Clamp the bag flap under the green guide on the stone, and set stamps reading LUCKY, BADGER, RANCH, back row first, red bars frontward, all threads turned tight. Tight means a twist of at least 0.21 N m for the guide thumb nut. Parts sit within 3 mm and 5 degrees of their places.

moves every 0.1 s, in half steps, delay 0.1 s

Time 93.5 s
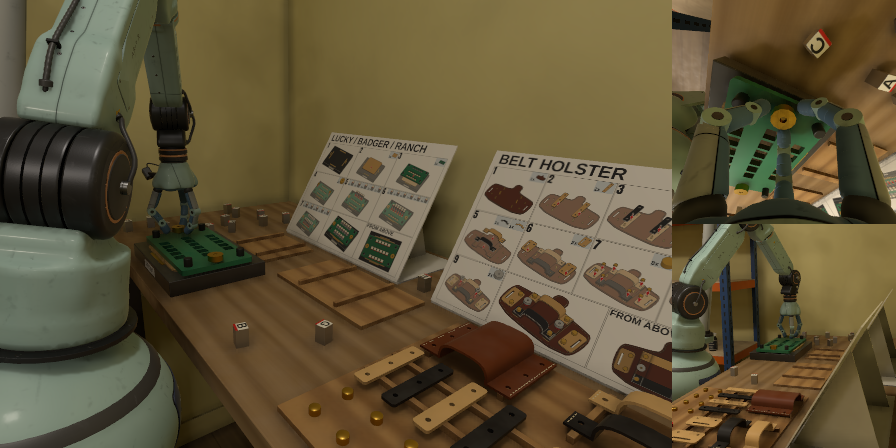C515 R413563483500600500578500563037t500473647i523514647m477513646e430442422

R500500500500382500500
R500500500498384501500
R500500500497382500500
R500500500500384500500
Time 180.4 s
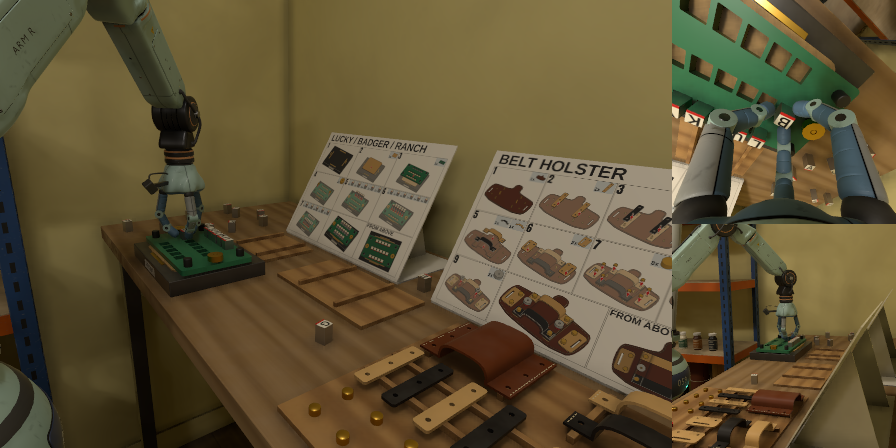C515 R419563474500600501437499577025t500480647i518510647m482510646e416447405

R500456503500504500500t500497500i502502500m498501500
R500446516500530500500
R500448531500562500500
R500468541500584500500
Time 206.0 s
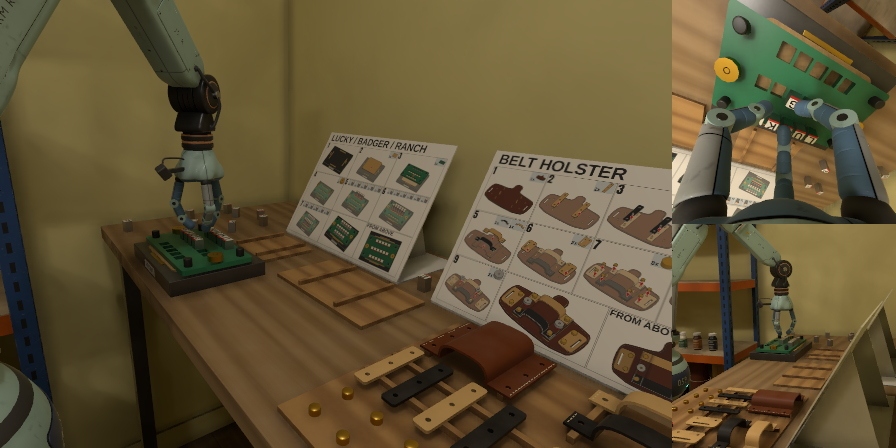C515 R434553458499600501444499583029t500477647i519511647m481511647e422437391

R627500468496514495500
R628502467497510497500
R625502467497510497500
R628500467496510495500
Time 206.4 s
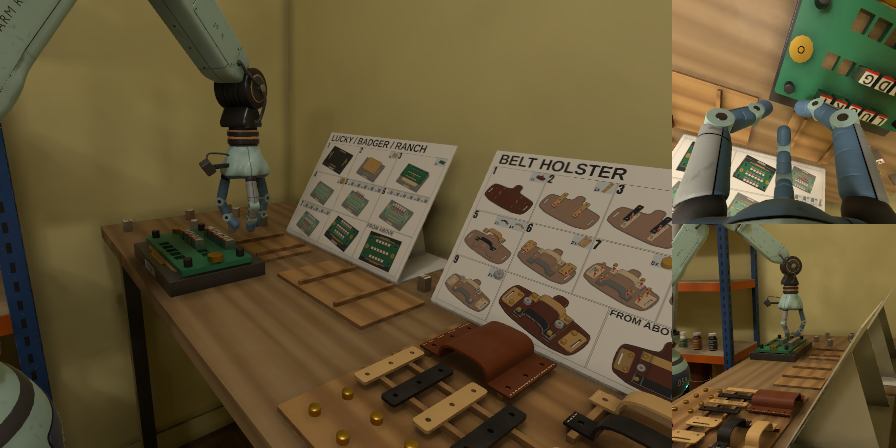C515 R462550451502600496456504590030t500476647i520511647m480511647e430439389

R627500465496508495500
R630502466498510494500
R625502467498510494500
R627500468497508497500
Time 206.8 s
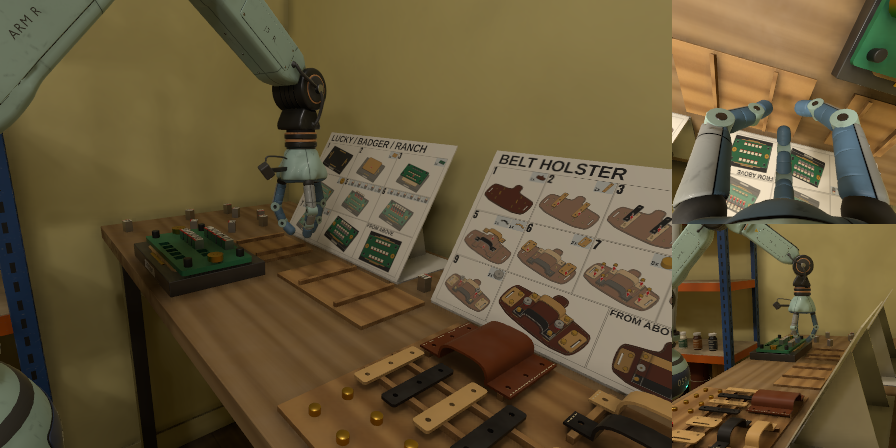C515 R491550444504600494463507593030t500476647i520511647m480511647e442444389

R629500468497510497500
R629502471498512494500
R628500480496514493500
R624504491496516493500
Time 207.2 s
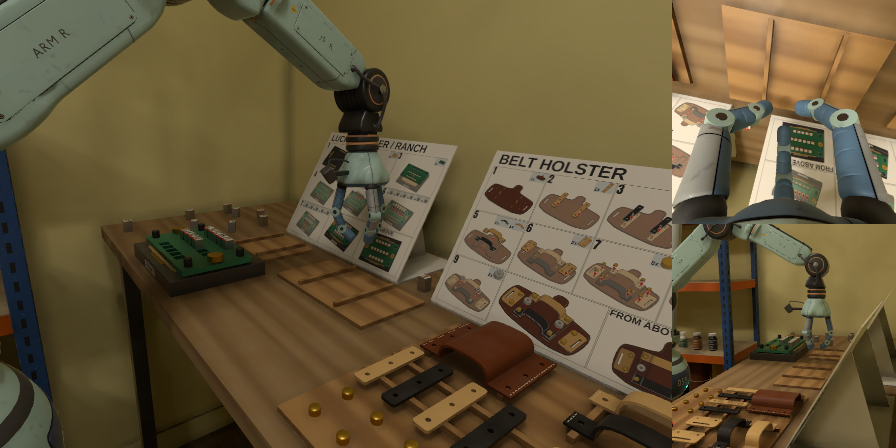C515 R519550437505600492471509595030t500476647i520511647m480511647e456454390

R609522509495520491500
R584540527497522490500
R546548521498514491500
R518546506
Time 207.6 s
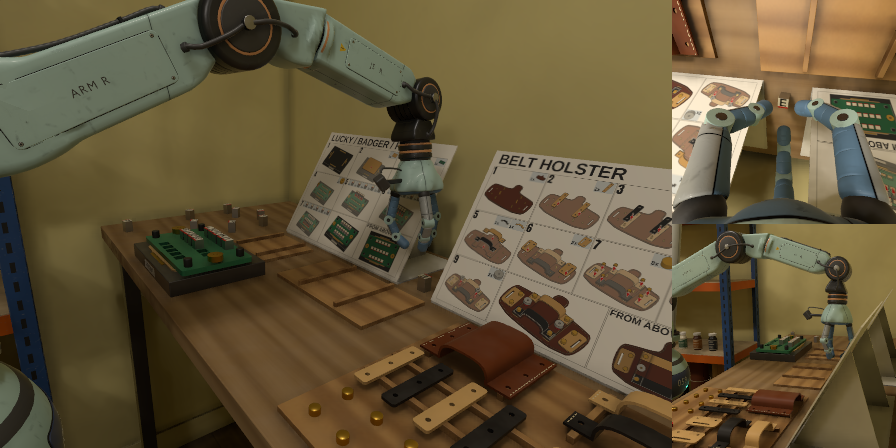C515 R543554438508599488485513598030t500476647i520511647m480511647e469476394

R503524500
hold
R498500501500500500500
hold
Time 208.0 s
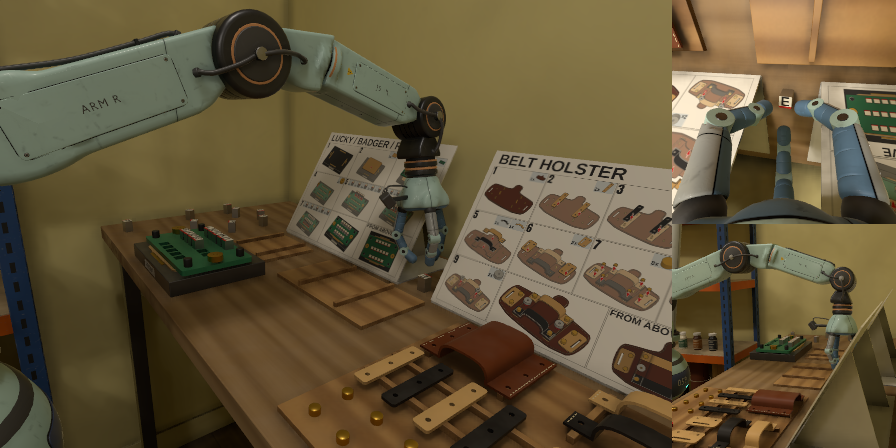C515 R545560438510599487488514598030t500476647i520511647m480511647e471480396

hold
hold
R502508499505502503500
R502516496512504508500
R504524492519506513500
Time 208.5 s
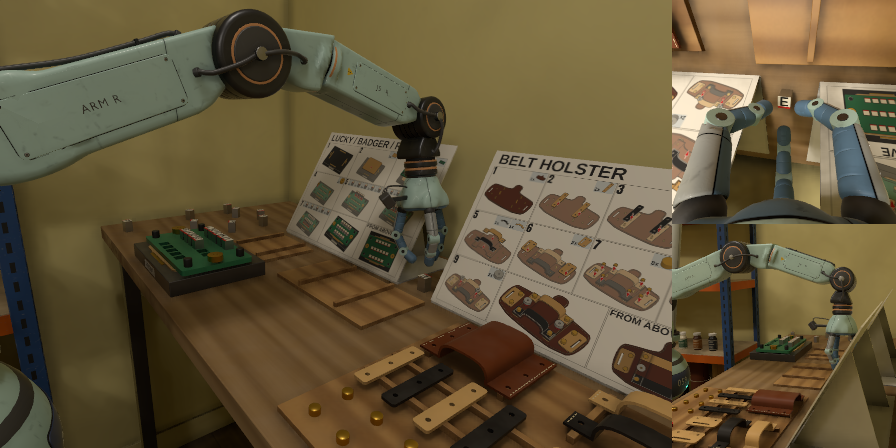C515 R545561438509599488488513599030t500476647i520511647m480511647e471481395

R504530489520506515500t500506500i495497500m505497500
R502536493513504510500
R500536497t500506500i495497500m505497500
R500522500t500506500i495497500m505497500
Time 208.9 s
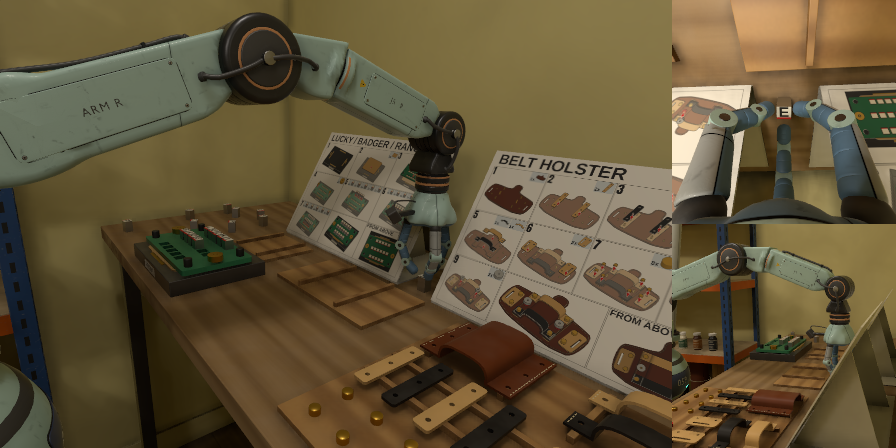C515 R546567437500600500491500600023t500481647i517510647m483510647e475483392

Rt500502499i498499499m502499499
Rt500505498i494496497m506497497
Rt500508496i490494494m510494495
Rt500510495i488492493m512493493
Rm511494494
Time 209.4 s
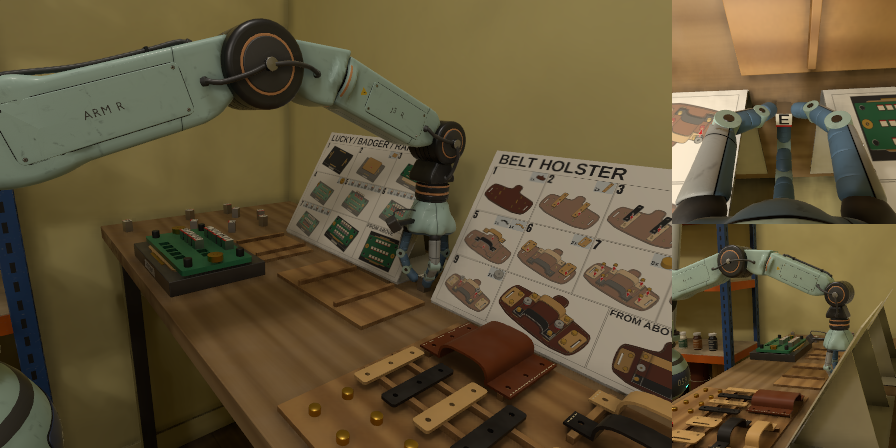C515 R545570437500600501492499600019t500482647i515509647m485509647e476484392

R500496500
R500480500t500506497i492495496m506496497
R498456501
R490426500500498500500i492494496
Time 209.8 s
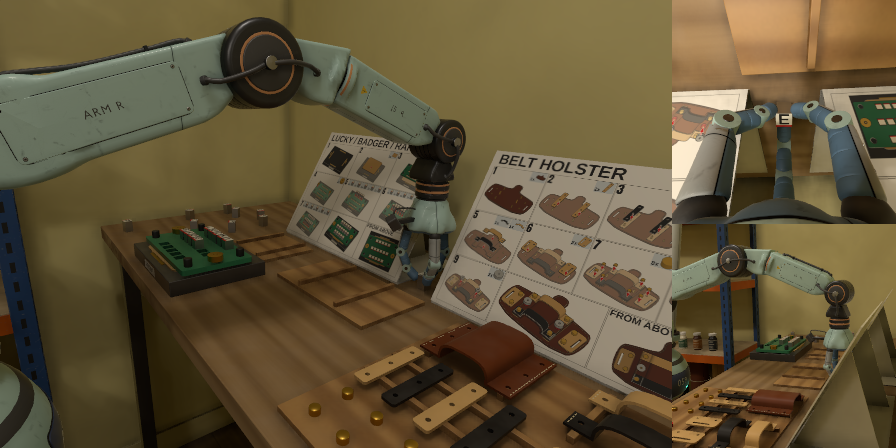C515 R545568437500600501492499600018t500483647i515509647m486508646e475483391

R476408499500494500500
R439426498501486502500
R403454499500480503500
R379478498498474501500t500508497i491493495m509496496
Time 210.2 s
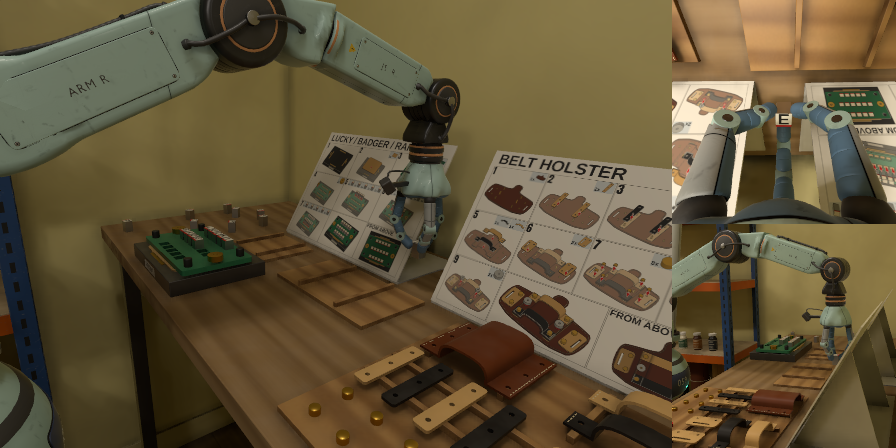C515 R539552437500600501486499599018t500482647i515509647m486508646e469469389

R374494498500472500500t500509496i489493494m510495495
R374500498498474501500t500510496i489492494
R377500498498474501500
R375500497498472501500
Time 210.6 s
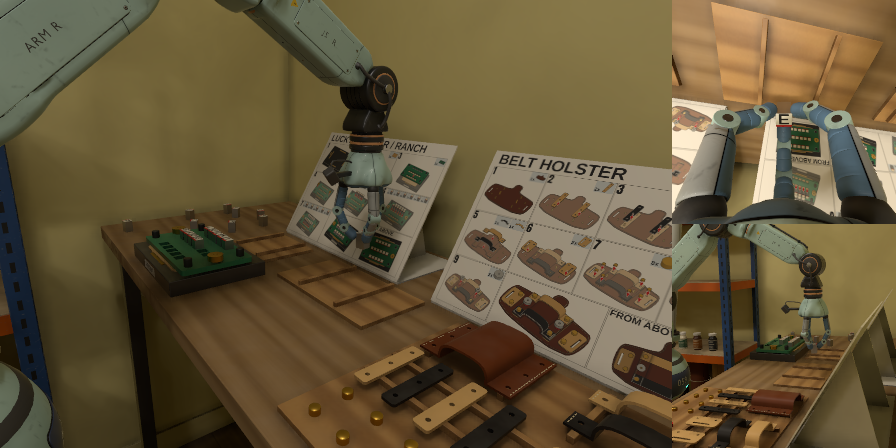C515 R512550436500600501467499594018t500482647i515509647m486508646e452449386

R375500497500474503500
R387506498500476503500
R402512498500478503500
R428518500500484503500
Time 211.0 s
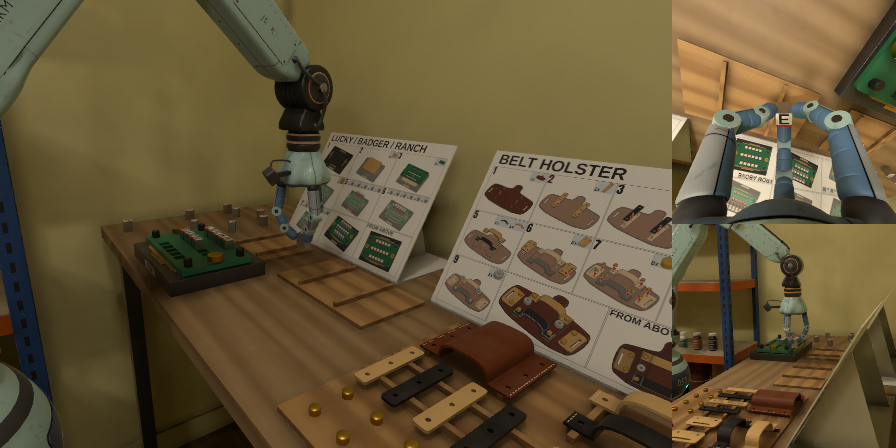C515 R485550436500600501449499586018t500483647i515509647m486508646e438438382

R452522501500490500500
R469528500500494500500t500508497i491493495m508495496
R475532498500494503500t500506497i492494496m506496497
R482538500
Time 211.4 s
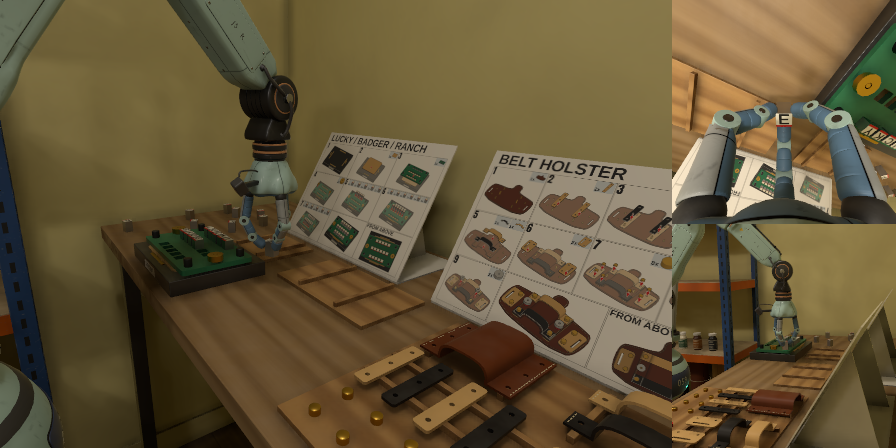C515 R473554435500600501442499581018t500483647i515509647m486508646e434436382

R487540500500498500500t500507497
R493540501
R497540500
R500538500
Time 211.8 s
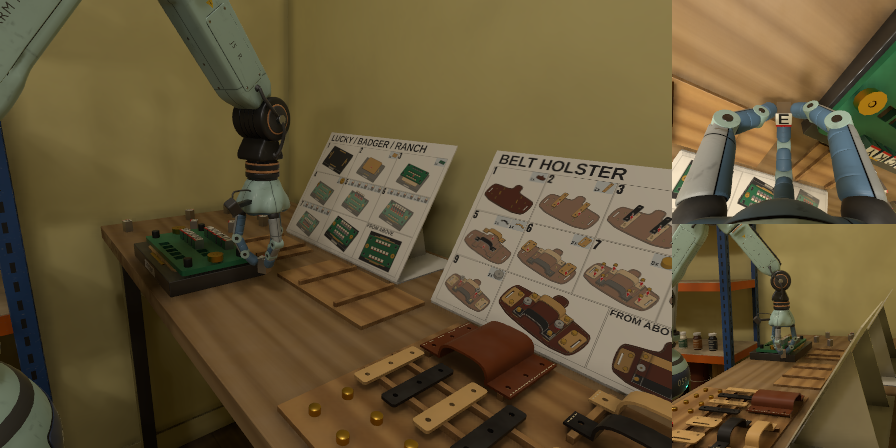C515 R469564435499600500440499580018t500482647i515509647m486508646e436439386

R500532500
R500518500
R500506500
hold
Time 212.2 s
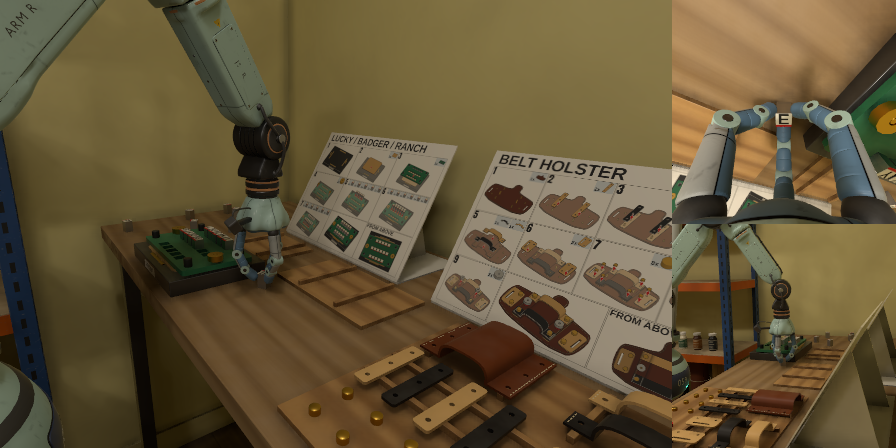C515 R469570435499600500440499580018t500482647i515509647m486508646e438442389

Ri493493496
hold
hold
Rt500504499i496497498m503498499
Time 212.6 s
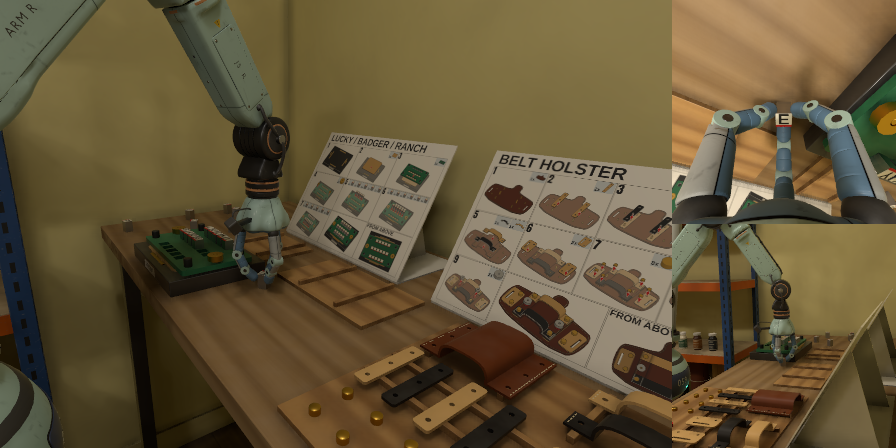C515 R469571435499600501440499580018t500482647i515508647m486508646e438442389

Rt500501500i499500500m500500501
Rt500498500i502501500m498501500
Rt500496500i504502500m497502500
Rt500493499i506503499m494504499
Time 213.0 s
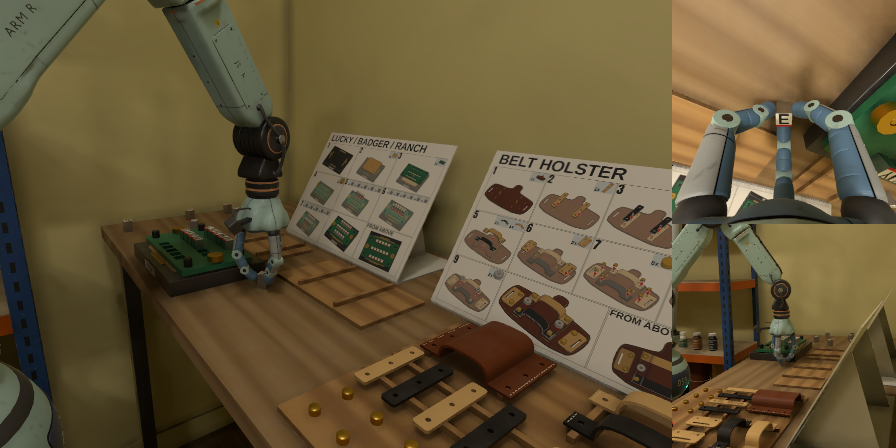C515 R469570435499600501440499580022t500481647i517510647m484509647e438442389

hold
Rt500497500i503502500
hold
hold
hold
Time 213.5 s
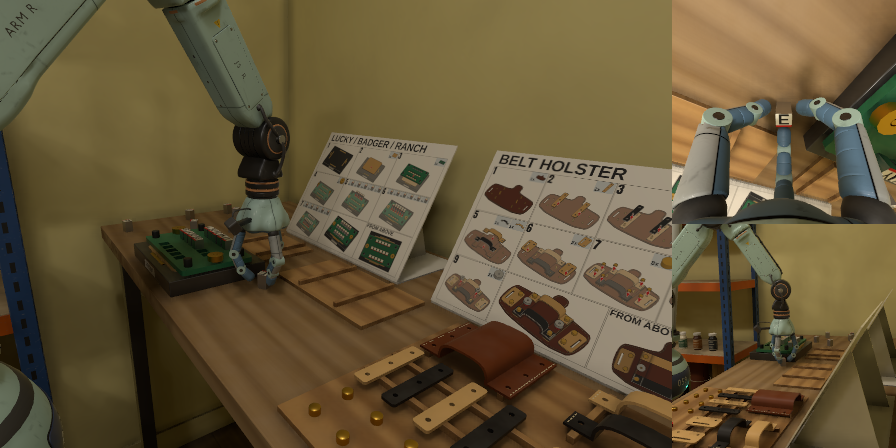C515 R469571435499600501440499580034t500475647i522512647m479512646e438442389

R500500500500518500500
R500500500500542500500
R500500500500568500500
R500500500500588500500
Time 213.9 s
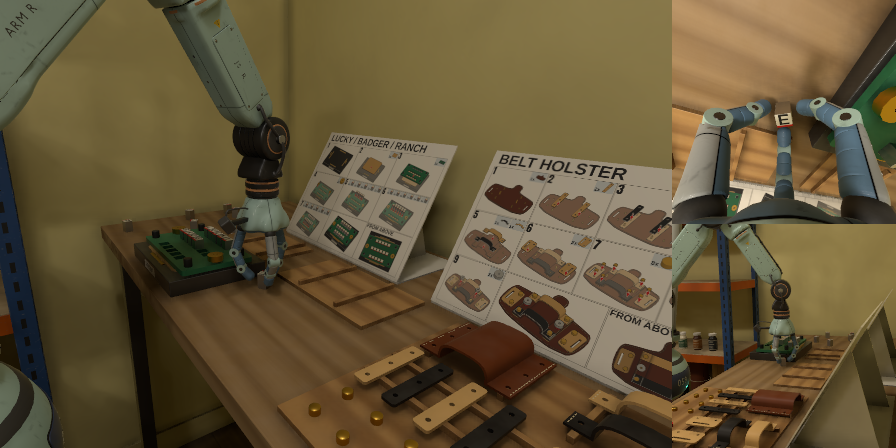C515 R469571435499600501458499591034t500475647i522512647m479512646e438442389

R500500500500598500500
R500500500500600500500
R500500500500602500500
R500500500499600498500
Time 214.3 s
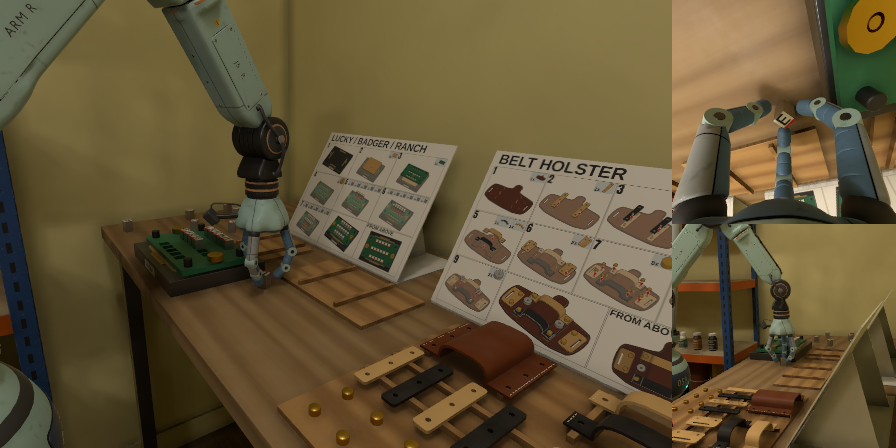C515 R469571435500600501531499595034t500475647i522512647m479512646e438442389

R500500500499600498500
R500500500502602499500
R500500500502600499500
R500500500500602500500
